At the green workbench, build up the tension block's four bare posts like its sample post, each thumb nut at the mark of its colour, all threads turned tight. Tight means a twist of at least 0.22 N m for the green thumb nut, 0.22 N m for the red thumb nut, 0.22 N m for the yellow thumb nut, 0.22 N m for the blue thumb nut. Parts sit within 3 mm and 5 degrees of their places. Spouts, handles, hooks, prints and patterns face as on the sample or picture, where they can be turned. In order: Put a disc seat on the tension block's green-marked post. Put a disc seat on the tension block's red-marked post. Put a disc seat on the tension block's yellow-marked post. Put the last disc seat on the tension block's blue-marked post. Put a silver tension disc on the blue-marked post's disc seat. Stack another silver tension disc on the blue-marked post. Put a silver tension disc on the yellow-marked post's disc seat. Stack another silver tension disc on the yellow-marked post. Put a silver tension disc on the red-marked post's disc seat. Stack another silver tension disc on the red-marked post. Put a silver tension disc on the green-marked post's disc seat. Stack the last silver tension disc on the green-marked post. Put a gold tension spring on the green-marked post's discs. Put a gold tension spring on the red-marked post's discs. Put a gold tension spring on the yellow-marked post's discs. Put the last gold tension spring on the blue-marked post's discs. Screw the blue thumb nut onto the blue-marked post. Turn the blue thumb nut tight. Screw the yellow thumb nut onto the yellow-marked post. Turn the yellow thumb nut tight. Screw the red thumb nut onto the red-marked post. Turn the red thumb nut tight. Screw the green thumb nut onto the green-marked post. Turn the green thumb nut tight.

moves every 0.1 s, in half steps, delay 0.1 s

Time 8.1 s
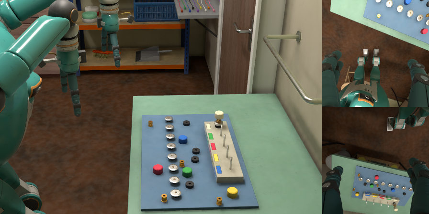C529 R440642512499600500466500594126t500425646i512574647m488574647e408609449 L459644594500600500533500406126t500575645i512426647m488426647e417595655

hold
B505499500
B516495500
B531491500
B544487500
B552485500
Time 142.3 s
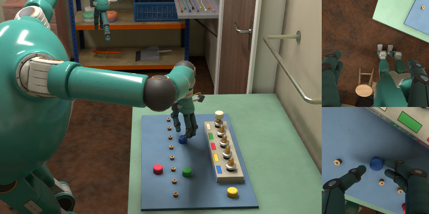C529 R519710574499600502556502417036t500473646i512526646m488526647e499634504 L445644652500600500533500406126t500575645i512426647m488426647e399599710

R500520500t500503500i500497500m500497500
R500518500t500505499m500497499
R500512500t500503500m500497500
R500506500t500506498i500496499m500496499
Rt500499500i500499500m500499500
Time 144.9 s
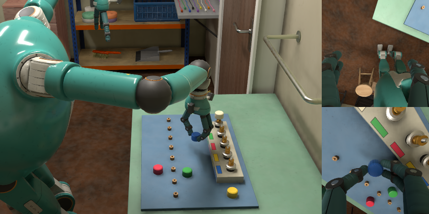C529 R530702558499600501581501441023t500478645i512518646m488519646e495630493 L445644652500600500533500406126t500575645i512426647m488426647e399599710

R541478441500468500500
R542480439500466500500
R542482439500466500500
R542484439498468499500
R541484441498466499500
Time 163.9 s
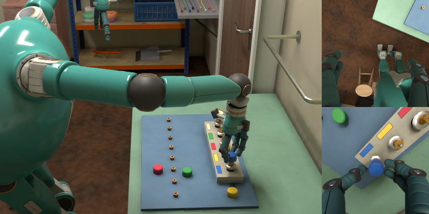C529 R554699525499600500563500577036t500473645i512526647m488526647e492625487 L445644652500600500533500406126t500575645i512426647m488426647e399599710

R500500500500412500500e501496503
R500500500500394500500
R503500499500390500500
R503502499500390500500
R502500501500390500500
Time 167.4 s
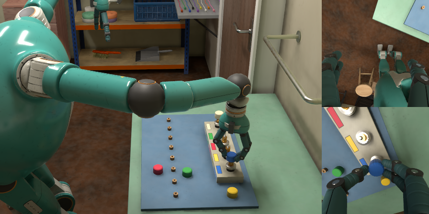C529 R554699525500600501589501455023t500480645i512520646m488520646e492629486 L445644652500600500533500406126t500575645i512426647m488426647e399599710

R502500501500604500500t500523489i500480492m500482493
R502500501500604500500t500521490i500482493m500483494
R500500500500606500500
R501500498500604500500e501488503
R501500498500604500500
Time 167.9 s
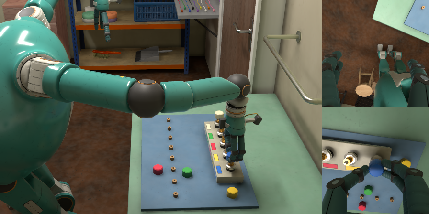C529 R554699525500600501512501401022t500480645i512519646m488520646e492629486 L445644652500600500533500406126t500575645i512426647m488426647e399599710

R501498498500604500500t500525488i500479492m500481492
R501500498502604501500i500480492
R501500498502606501500
R501498498500604500500m500482493
R501500498500598500500m500481493
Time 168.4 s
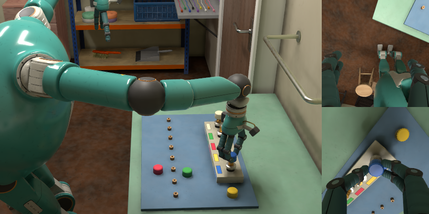C529 R555699525501600501424501435022t500480645i512519646m488519646e492627486 L445644652500600500533500406126t500575645i512426647m488426647e399599710

R501500498500562500500t500528485i500477490m500479491
Rt500531483i500475489m500476490
R498498499500504500500
hold
hold
R498498499500542500500
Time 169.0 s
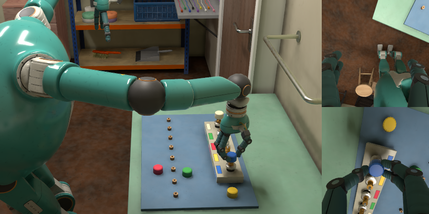C529 R555699525501600501406501466022t500480645i512519646m488519646e492627486 L445644652500600500533500406126t500575645i512426647m488426647e399599710

R499500497500584500500
R499500497500600500500
R498498499500594500500e501492503
R499498502500560500500
R501498503500524500500
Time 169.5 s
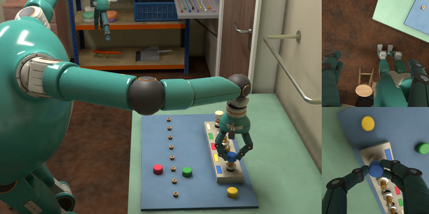C529 R555699524501600500405501530021t500480644i512517646m488520646e492626487 L445644652500600500533500406126t500575645i512426647m488426647e399599710

Ri500478490m500474489
hold
Rt500524489i500483493m500480492
Rt500508497i500494498m500493498
Rt500499500i500501500m500501500
Rt500498500i500502500m500502500
Rt500497500i500503500m500503500
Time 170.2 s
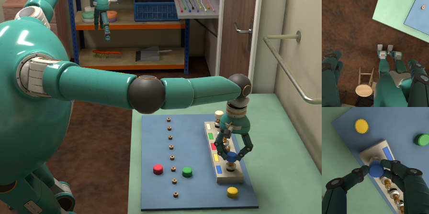C529 R555699524500600500408500539024t500479645i512518646m488521646e492626487 L445644652500600500533500406126t500575645i512426647m488426647e399599710

R501500503t500497500i500503500m500503500
hold
Rt500499500i500502500
R500500500500494500500i500503500
R500500500500460500500t500499500
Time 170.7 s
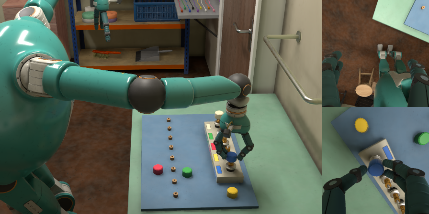C529 R555699525500600500408501540031t500475645i512522646m488525646e492626487 L445644652500600500533500406126t500575645i512426647m488426647e399599710

R500500500500424500500t500498500i500503500m500501500
R500498500500408500500t500498501
R499498502500406500500
R499498502500406500500
R499498502500404500500
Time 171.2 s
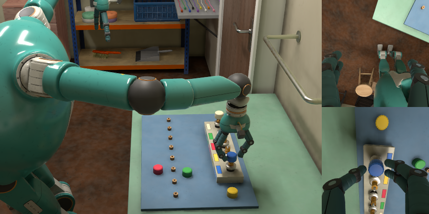C529 R555698525501600500403501477035t500473645i512526646m488526646e492627487 L445644652500600500533500406126t500575645i512426647m488426647e399599710

R498498499500404500500
R498498499500406500500e497496497
R500496500500406500500
R499496502500412500500
R499500502500446500500
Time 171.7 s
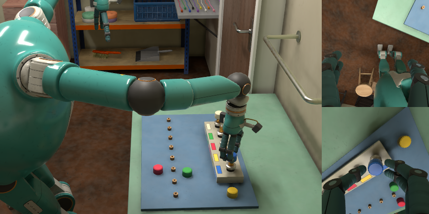C529 R555698525501600501457501410036t500473646i512526646m488526646e492627486 L445644652500600500533500406126t500575645i512426647m488426647e399599710

R500500500500480500500
R500500500
hold
hold
R500490500
R501480498
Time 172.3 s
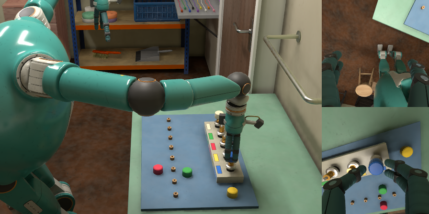C529 R554698525500600501481501402036t500473646i512526646m488526646e492627486 L445644652500600500533500406126t500575645i512426647m488426647e399599710

R500476496500492500500
R498478489502484501500
R497480480502476501500
R497486469500470500500
R497494456500466500500
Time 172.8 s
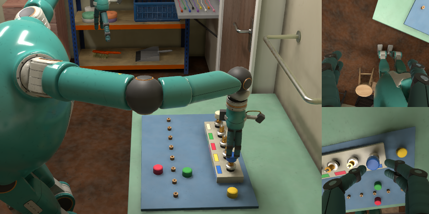C529 R554692523500600501491501400036t500473646i512526646m488526646e490625484 L445644652500600500533500406126t500575645i512426647m488426647e399599710

R497502450500466500500
R496514447500466500500
R495524451500466500500
R497532456500466500500
R499538463500468500500
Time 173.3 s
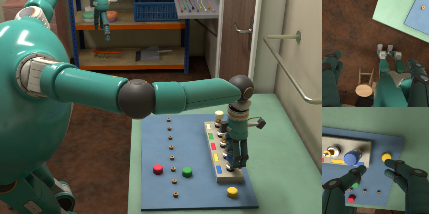C529 R553694510500600501524501403036t500473646i512526646m488526646e486625478 L445644652500600500533500406126t500575645i512426647m488426647e399599710

R499544470500468500500
R498544478500466500500
R498540489500466500500
R500534496498468499500e503508503
R501524498498472499500e501504503
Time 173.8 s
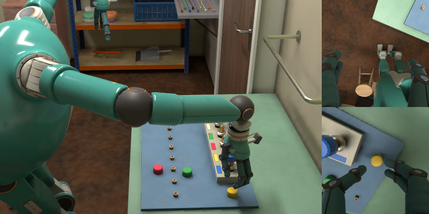C529 R553705503499600501553501415036t500473646i512526646m488526646e485630476 L445644652500600500533500406126t500575645i512426647m488426647e399599710

R500514500500480500500e501502503
R500508500500490500500
hold
R500502500
hold
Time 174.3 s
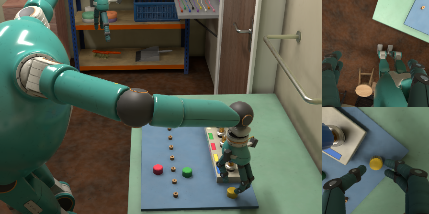C529 R553709502500600501565501424036t500473646i512526646m488526646e486630477 L445644652500600500533500406126t500575645i512426647m488426647e399599710

R500500500
R500508500
R500518500
R500522500
R500522500t500503500i500497500m500497500
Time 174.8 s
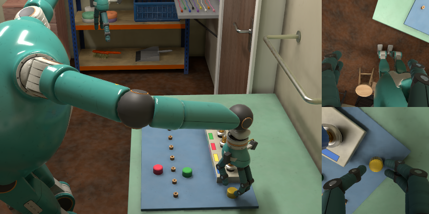C529 R553711502500600501565501424036t500473646i512526646m488526646e486631477 L445644652500600500533500406126t500575645i512426647m488426647e399599710

R500518500t500505499
R500512500t500502500
R500506500t500506498i500496499m500496499
Rt500499500i500499500m500499500
hold
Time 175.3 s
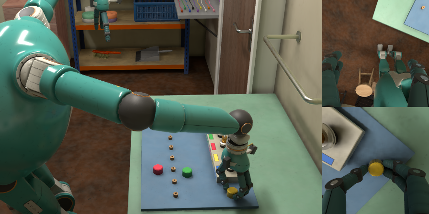C529 R553715502500600501565501424027t500478645i512522646m488522646e486633478 L445644652500600500533500406126t500575645i512426647m488426647e399599710

Rt500498501i500496501m500496501
hold
Ri500495500m500495500
Ri500494500m500494500
Ri500499500m500497500
Rt500508498i500496498m500495498
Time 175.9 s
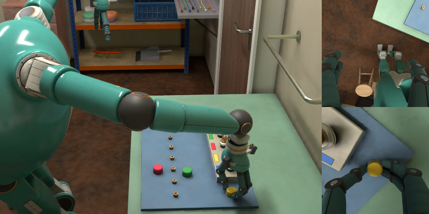C529 R553715502500600501565501424026t500475646i512518647m488518647e486633478 L445644652500600500533500406126t500575645i512426647m488426647e399599710

Rt500515495i500492496m500492496
Rt500519493i500487495m500488495
R500496500m500487495
R500486500
R500476500
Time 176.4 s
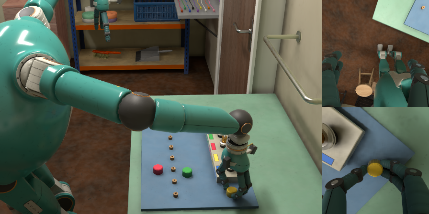C529 R553715502500600501565501424022t500478645i512517646m488517646e486633478 L445644652500600500533500406126t500575645i512426647m488426647e399599710

R500468500
R499462502500496500500
R500454504500490500500
R500450511500482500500
R499448519500474500500
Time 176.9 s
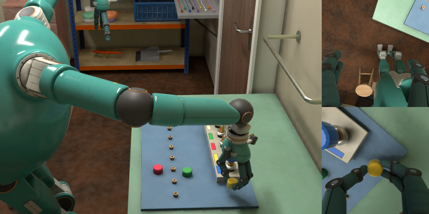C529 R553705503500600501568500427022t500478645i512517646m488517646e485629477 L445644652500600500533500406126t500575645i512426647m488426647e399599710

R500452528500468500500
R501458537500466500500
R503464544500466500500
R503468550499468502500
R499476553499468502500
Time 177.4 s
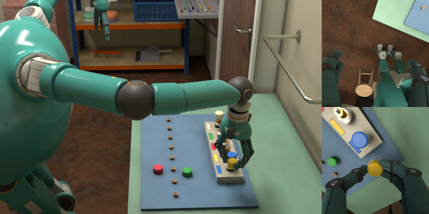C529 R553693511500600501586500449022t500478645i512517646m488517646e486625479 L445644652500600500533500406126t500575645i512426647m488426647e399599710

R501482556502468501500
R501490554502468501500
R503494556500468500500
R502498558500468500500
R502504558500468500500
